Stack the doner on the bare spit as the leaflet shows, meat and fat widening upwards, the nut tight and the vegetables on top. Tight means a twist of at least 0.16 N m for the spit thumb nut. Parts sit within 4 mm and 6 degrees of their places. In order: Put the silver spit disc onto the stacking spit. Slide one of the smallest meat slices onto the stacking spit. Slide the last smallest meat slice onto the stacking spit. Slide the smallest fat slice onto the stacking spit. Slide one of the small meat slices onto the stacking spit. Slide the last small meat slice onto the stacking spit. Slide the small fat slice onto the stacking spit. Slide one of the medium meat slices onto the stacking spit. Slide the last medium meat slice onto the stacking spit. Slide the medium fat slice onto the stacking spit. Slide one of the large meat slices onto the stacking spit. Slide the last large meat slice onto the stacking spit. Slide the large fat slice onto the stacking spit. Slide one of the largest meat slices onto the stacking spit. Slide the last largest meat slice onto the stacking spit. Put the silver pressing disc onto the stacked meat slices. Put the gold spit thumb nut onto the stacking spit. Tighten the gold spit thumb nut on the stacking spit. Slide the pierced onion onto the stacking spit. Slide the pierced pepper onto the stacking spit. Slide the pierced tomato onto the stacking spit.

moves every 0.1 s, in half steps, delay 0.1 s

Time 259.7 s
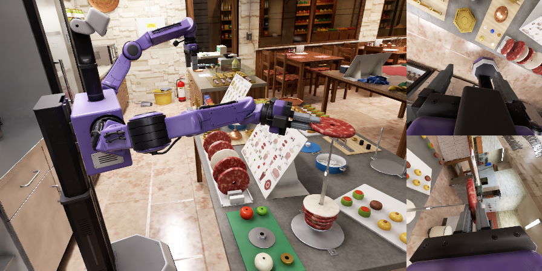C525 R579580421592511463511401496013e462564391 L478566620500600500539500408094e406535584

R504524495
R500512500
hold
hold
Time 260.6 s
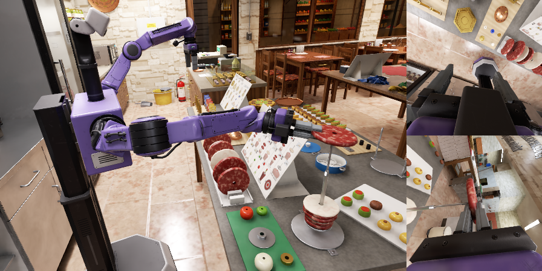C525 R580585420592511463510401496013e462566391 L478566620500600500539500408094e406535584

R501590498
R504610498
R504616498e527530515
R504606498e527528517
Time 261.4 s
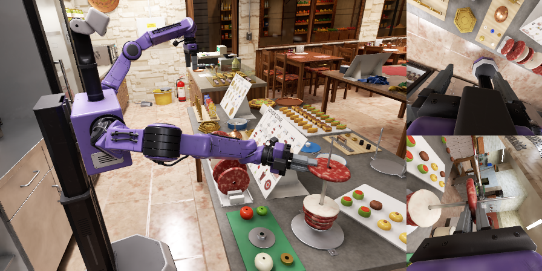C525 R580614420592509463509400497013e469573395 L478566620500600500538500408094e406535584

R500574500
R500594500
R498604499
R500596500
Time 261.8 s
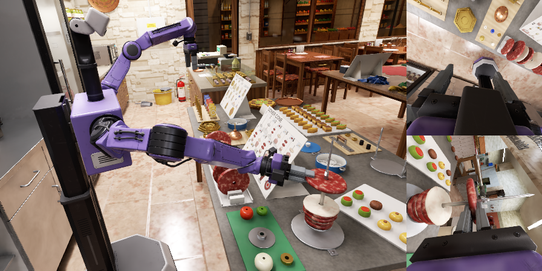C525 R580626420592510463510401496013e472575398 L478566620500600500539500408094e406535584

R500576500
R500554500500500500515
R500530500500500500505
hold
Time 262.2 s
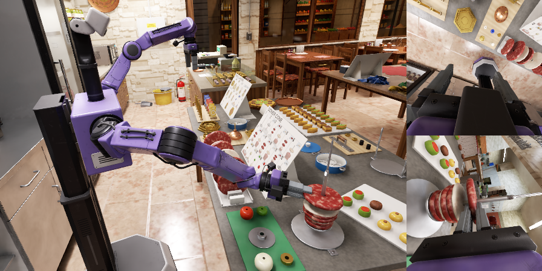C525 R580640420592510463510401497015e477580404 L478566620500600500539500408094e406535584

hold
hold
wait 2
R485498507
R469494512
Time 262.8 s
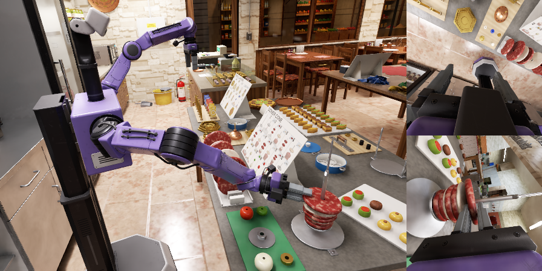C525 R580642420592510463510401496019e477581404 L478566620500600500539500408094e406535584

R451484523504500501500
R442468532508504503500
R441442543517508507500
R445418554523512512500
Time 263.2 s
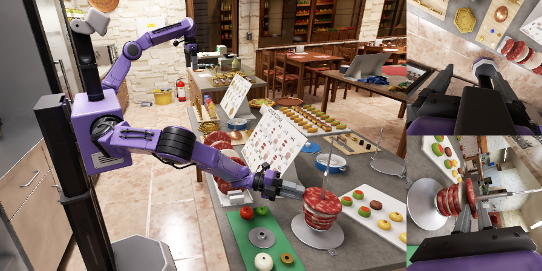C525 R573640423592512463511401495018e475578401 L478566620500600500539500408094e406535584

R446412570531514515500
R443420585534516518500e488464499
R438442601536516519500e505462524
R434462613534516518500e518462546
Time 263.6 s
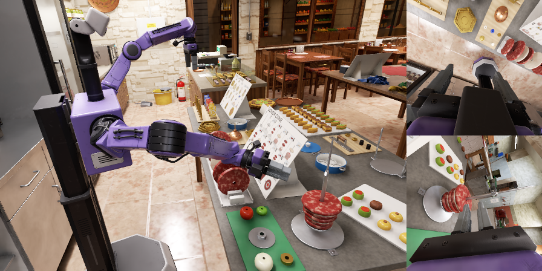C525 R562625436587528459518405475018e471570399 L478566620500600500539500408094e406535584

R433482622534516518500e528462563
R432496626533516516500e533470574
R433504629531514518500
R433506629531514518500
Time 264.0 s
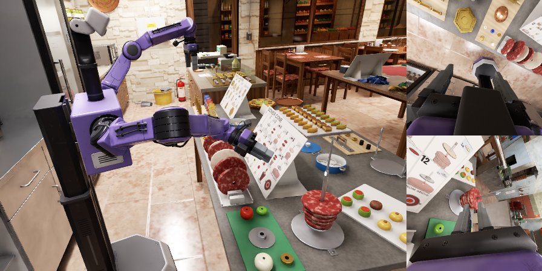C525 R552622454581542459524413457018e475565407 L478566620500600500539500408094e406535584

R433506629533514516500
R433504629533514516500
R433504629533514516500
R433504629531514518500
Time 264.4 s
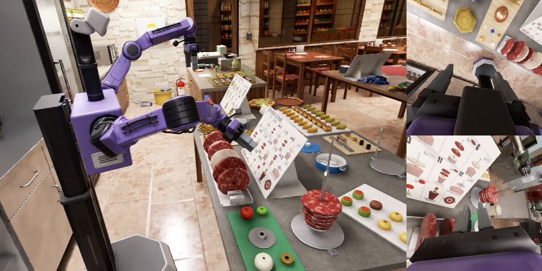C525 R540622476573557461527425440018e480563421 L478566620500600500539500408094e406535584

R433504629533514516500
R431504631533514516500
R431504631533514516500
R431504631533514516500
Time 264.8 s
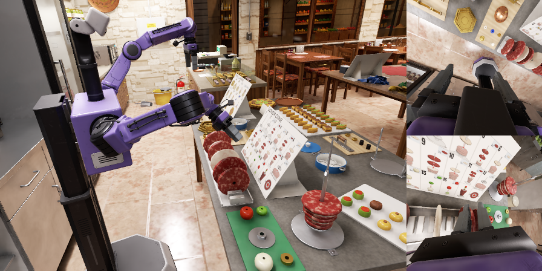C525 R529623498563570468528440425018e483563435 L478566620500600500539500408094e406535584

R433504629533514516500e506528579
R433502629533512516500e504534580
R433502629533512516500
R434502630533512516500
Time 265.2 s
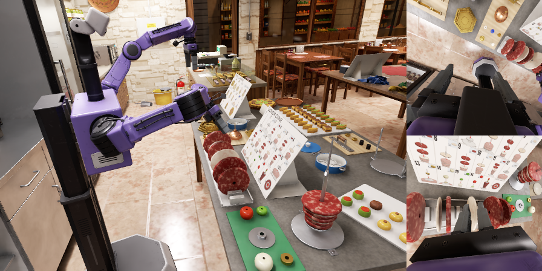C525 R517624520554581477526458413018e484567450 L478566620500600500539500408094e406535584

R433502632533514516500
R433502632533514516500
R433500632534514515500
R435502629534514515500
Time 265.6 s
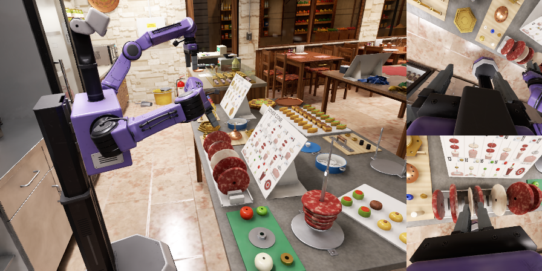C525 R505624542543589489522477405018e482573465 L478566620500600500539500408094e406535584

R449518617531512512500
R465536598525510511500
R490552565517506507500
R507554535
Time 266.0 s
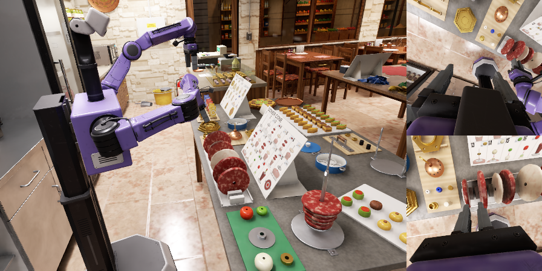C525 R495626563535594501515496401018e477579478 L478566620500600500539500408094e406535584

R515546511
R512532501
R507516500
hold
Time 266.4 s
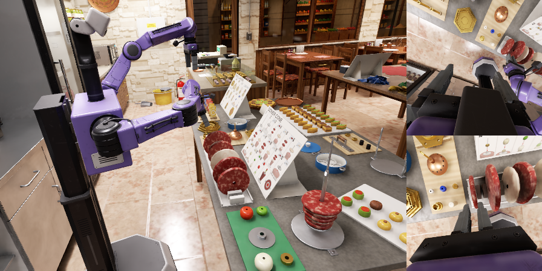C525 R497635567533594505514500401018e476585481 L478566620500600500538500408094e406535584

hold
hold
hold
hold
hold
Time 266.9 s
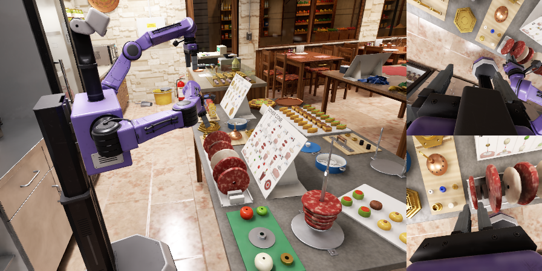C525 R497635567534594505514500401018e476585481 L478566620500600500539500408094e406535584

R506508499
R510518500
R517538500
R522554501
R525568503
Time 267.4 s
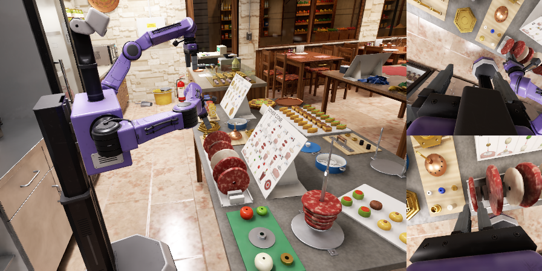C525 R499640567534594505514500401018e476588481 L478566620500600500539500408094e406535584

R525568503
R519556504
R513540502
R507522500
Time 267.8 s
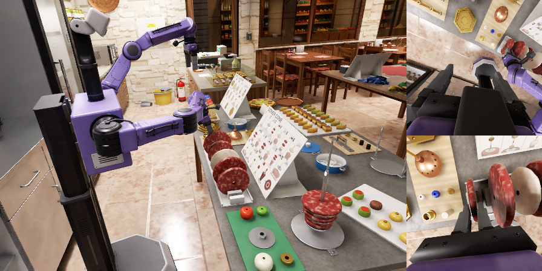C525 R503650568533594504514500401018e475593482 L478566620500600500539500408094e406535584

hold
hold
R500500500500500500481
R500500500
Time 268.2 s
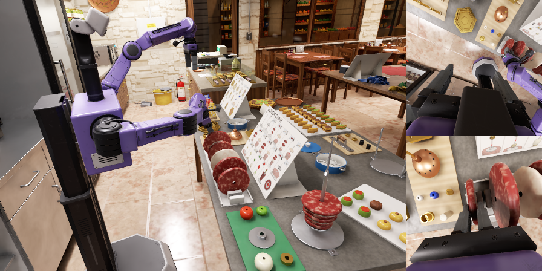C525 R503652568534594505514500401014e475595482 L478566620500600500539500408094e406535584

hold
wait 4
R500486500
R500468500
R503436500
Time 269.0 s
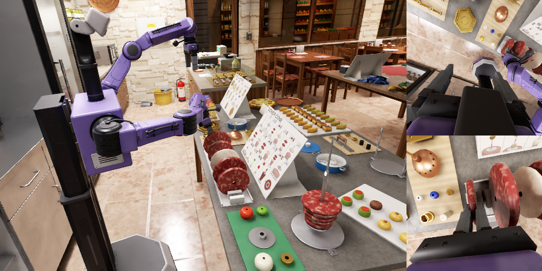C525 R504651568534594505514500401013e475595482 L478566620500600500539500408094e406535584

R503410500
R504384501
R506370502
R510364500
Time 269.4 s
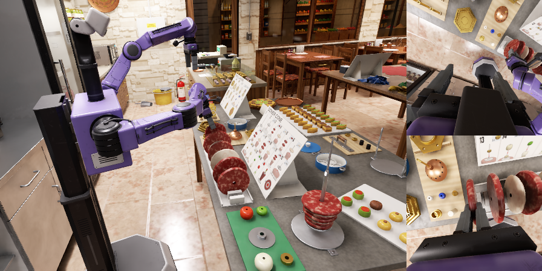C525 R504633568533594505514500401013e475584482 L478566620500600500539500408094e406535584

R513366492497498498500
R525380466490494493500
R536402434483492490500
R551430401473488485500
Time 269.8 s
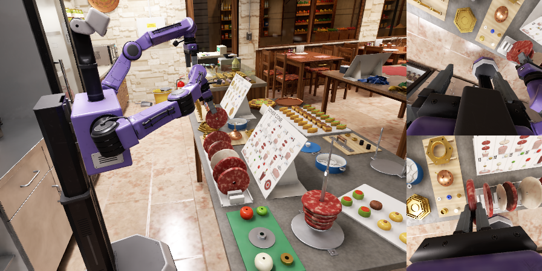C525 R507614566535593503516497401013e473575483 L478566620500600500539500408094e406535584

R560452381467486484500e528456428
R565464371464484481500
R563468370463486483500
R563468370463486483500
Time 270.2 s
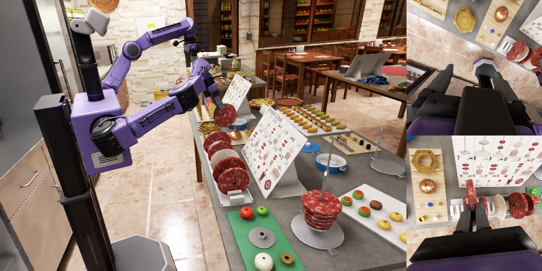C525 R517605546545589490523477405013e477566471 L478566620500600500539500408094e406535584

R561468369463486483500
R561468369461484482500
R561468369463484480500
R563468370461484482500
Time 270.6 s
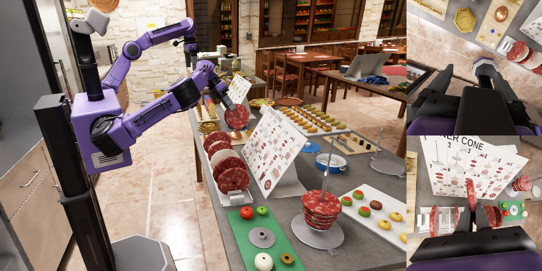C525 R528599524556580476528455415013e479559457 L478566620500600500539500408094e406535584

R562468372464486481500
R563466373463486483500
R563466373463484480500
R563466373461484482500
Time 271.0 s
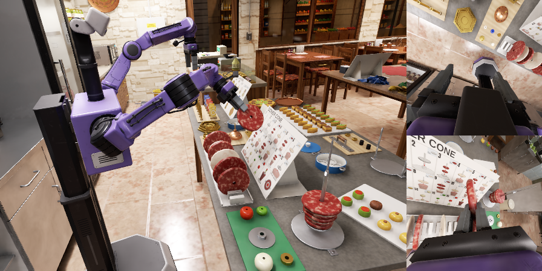C525 R539594502566567466529435429013e478553443 L478566620500600500539500408094e406535584

R561466373463484480500
R559464375463486483500
R559464375464484481500e479504413
R560464378463484483500e479512413
